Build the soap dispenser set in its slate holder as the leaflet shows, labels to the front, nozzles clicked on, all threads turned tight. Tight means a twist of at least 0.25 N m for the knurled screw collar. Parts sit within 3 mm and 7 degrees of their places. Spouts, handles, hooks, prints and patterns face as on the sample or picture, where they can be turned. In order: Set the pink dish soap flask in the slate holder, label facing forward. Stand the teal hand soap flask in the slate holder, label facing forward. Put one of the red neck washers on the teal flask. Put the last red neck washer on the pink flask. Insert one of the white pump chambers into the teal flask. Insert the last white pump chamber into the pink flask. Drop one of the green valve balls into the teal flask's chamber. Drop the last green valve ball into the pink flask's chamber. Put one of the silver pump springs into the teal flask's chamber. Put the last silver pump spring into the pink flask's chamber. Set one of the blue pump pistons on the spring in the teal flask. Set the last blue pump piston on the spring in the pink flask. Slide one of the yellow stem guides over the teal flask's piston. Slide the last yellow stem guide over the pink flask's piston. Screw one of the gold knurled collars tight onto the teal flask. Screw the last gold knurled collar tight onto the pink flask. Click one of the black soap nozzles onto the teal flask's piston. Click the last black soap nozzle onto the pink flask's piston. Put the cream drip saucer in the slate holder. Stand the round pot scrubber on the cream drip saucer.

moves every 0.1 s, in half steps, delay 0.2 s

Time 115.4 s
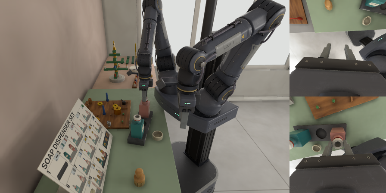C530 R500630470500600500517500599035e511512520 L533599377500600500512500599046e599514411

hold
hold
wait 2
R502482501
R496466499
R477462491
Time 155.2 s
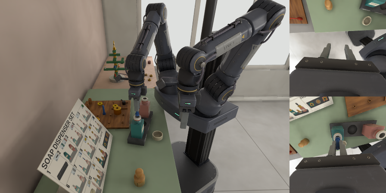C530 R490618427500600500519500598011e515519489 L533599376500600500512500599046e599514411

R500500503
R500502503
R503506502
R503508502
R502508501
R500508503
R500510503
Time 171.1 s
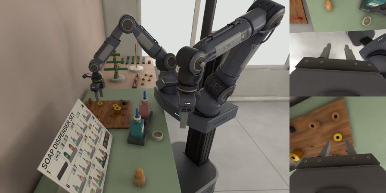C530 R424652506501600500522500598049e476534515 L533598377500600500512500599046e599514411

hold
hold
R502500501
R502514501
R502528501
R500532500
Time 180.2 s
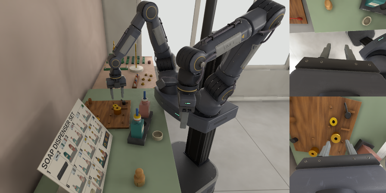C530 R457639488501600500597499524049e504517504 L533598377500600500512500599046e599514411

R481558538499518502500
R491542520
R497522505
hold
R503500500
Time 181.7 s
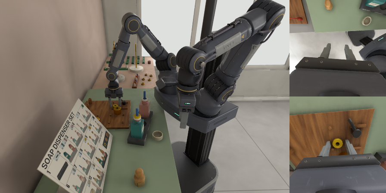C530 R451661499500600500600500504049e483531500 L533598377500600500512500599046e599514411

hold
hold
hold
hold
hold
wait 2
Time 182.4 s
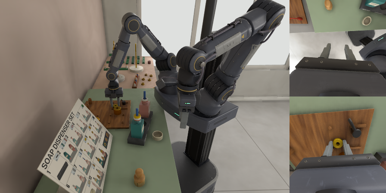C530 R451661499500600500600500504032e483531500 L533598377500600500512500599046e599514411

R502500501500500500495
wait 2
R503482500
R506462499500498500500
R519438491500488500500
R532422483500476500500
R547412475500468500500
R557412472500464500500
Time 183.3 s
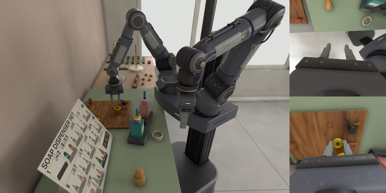C530 R453652497500600500600500510032e489526502 L533598377500600500512500599046e599514411

R564418469500464500500
R567422464500464500500
R570426464501464498500
R571428462501464498500
R574432461501464498500
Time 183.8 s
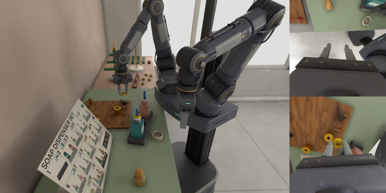C530 R467632490499600500593501538032e512513512 L533598377500600500512500599046e599514411

R576434458500464500500
R579438458500464500500
R579446458498466499500
R578464459500468497500
R570482464501474498500
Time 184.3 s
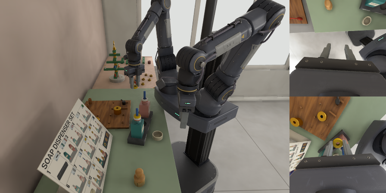C530 R488614478499600500573500568032e523510530 L533598377500600500512500599046e599514411

R546506476500484500500
R522522489
R508520499498498499500
hold
hold
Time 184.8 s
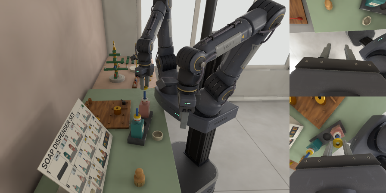C530 R500613471500600500562500579032e526509530 L533599377500600500512500599046e599514411

hold
R500508500
R500518497
R501530498
R502538501
R500544503
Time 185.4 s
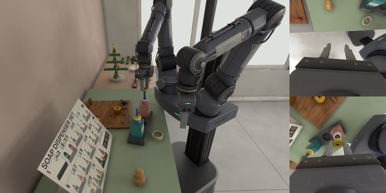C530 R500615470500600500561500579032e526509527 L533598377500600500512500599046e599514411

R502546501
R502540501
R500530503
R500516503
R502506501500500500511
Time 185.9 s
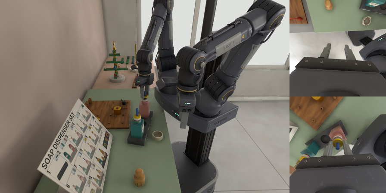C530 R500626470500600500561500579032e526510516 L533599376500600500512500599046e599514411

hold
hold
hold
hold
hold
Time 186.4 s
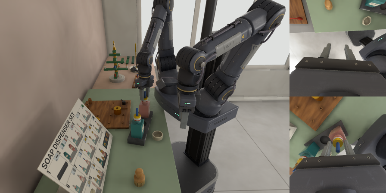C530 R500629470500600500561500579043e525510514 L533599377500600500512500599046e599514411

R502480504
R500460503
R500436503
R494426501500498500500
R472432495500490500500
R445456488500478500519
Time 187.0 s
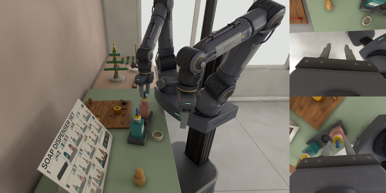C530 R500621470500600500561500579043e526509521 L533599377500600500512500599046e599514411

R421486481500456500500
R409510477500438500500
R401524477500426500500
R403532478500424500500
R407536479499424502500
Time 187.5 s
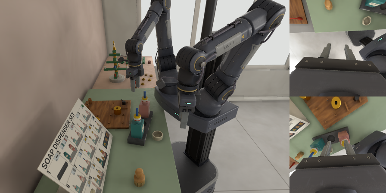C530 R485613466500600500536500593050e521510520 L533598377500600500512500599046e599514411

R406540477499422502500
R407542479499422502500
R410546478499424502500
R412550479499424502500
R415552479499424502500
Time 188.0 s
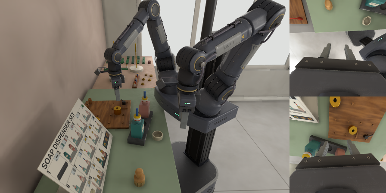C530 R460622460501600500469500595062e505517505 L533599377500600500512500599046e599514411

R418556481499424502500
R422560482499426502500
R430566485499438502500
R445566488499454502500
R467556491499474502500
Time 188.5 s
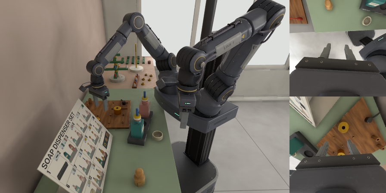C530 R439635456500600500420500560062e484532497 L533598377500600500512500599046e599514411

R485540497e482530480
R497520498499498502500
hold
hold
hold
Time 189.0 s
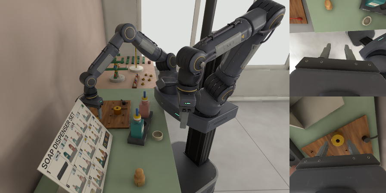C530 R429650453500600500406500535062e476542493 L533598377500600500512500599046e599514411

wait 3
R502498501
hold
hold
R502510501
R500522503
R500534503
R502538501
R502532501
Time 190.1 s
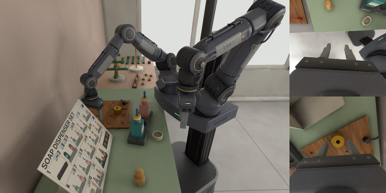C530 R429652453500600500406500535062e475543492 L533598377500600500512500599046e599514411

R500522503
R500510503500500500500
hold
hold
R502500501500500500473
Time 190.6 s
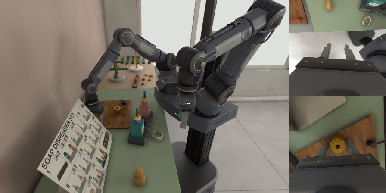C530 R429659453500600500406500535062e473547490 L533598377500600500512500599046e599514411

hold
hold
hold
hold
hold
hold
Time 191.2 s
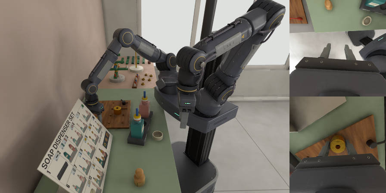C530 R429660453500600500406500535046e473547490 L533598377500600500512500599046e599514411

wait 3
R503480500 L494484505500502500500
R507460497500496500500 L480476511500506503500
R520436492500482500500 L456494520501518508500
R538424488500464500500 L438524529502532514540
R554418479500446500500 L433546533505546518540
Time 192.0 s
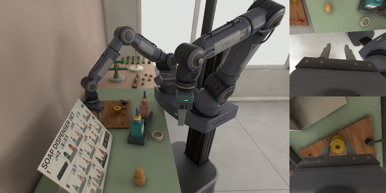C530 R429656453500600500406500534045e474545491 L531596377499600500514500599046e599514411

R565420475500432500500 L434554534507556522540
R570426474500426500500 L438558532511558522540
R570430474500424500500 L443558533514556522540
R572434470501424498500 L444560534515556520537
R575436470501424498500 L446562535516558519500
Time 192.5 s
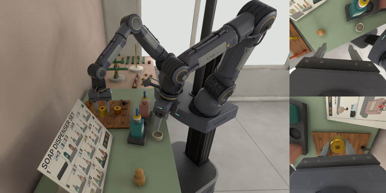C530 R445634446500600500402500479045e483532498 L513609386485598512556499583080e589515406

R578438469500424500500 L449562535519558518500
R578440472500424500500 L450562536520558517500
R584440468500424500500 L453564538522558513500
R584444468500424500500 L455564539522558511500
R582450467500426500500 L461562538521556508500
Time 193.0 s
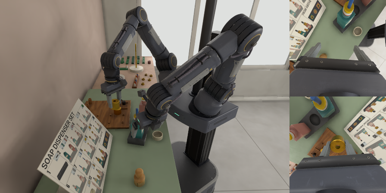C530 R464618438500600500439500421045e490525503 L499625395482591537590500543110e573524392

R586456465500426500500 L464566541524558505500
R585472467501440498500 L467570543525558503500
R577494471501458498500 L473574545522554501500
R550528481498478499500 L481576551514538500500
R525556493498492499500 L491576557508522499500
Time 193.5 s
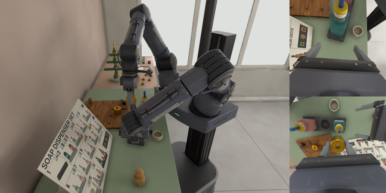C530 R486608429500600500494500400045e495522502 L490643405504580560600500493110e552547378

R507556500 L500560549503508500500
R503544502500500500500 L506546541
R502522501 L506532529
L505526523499500502471
R500498503 L504514515
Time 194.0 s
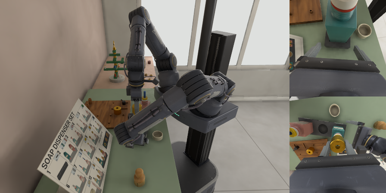C530 R491620427500600500501500400045e494525497 L488659417514576563598500478110e540562378

L503504507500500500500
hold
hold
hold
hold
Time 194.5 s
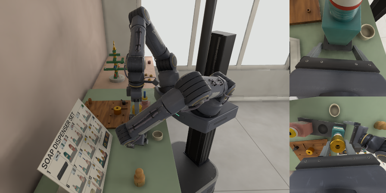C530 R491620427500600500501500400045e494525496 L489662419514576563598500478100e538564378

hold
L502500501500500500493
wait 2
R502500501
R502504501
R502506501
R502508501
R502510501
R500510503
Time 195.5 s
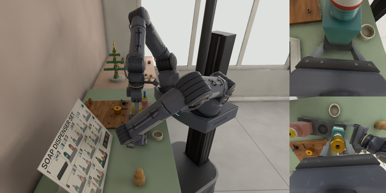C530 R491621427500600500501500400045e494525496 L489662419514576563598500478088e538564378

R500510503
R500508503
R502510501
R502510501
R502510501
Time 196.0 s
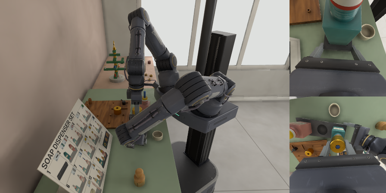C530 R491623427500600500501500400045e493526495 L489662419514576563598500478088e538564378

R499508502
R500508503
R502508501
R502510501
R502510501
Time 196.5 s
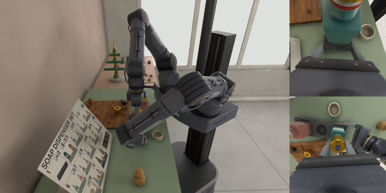C530 R490627427500600500501500400045e493527494 L489662419514576563598500478088e538564378

R502510501
R502508501
R502508501
R500510503
hold
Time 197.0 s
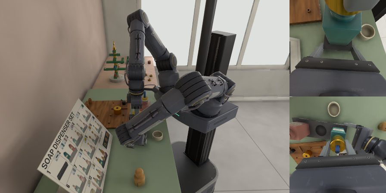C530 R491629427500600500501500400045e492528492 L489662419514576563598500478088e538564378

R502498501 L502498501
hold
hold
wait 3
R500498503500544500500
R502500501500586500500
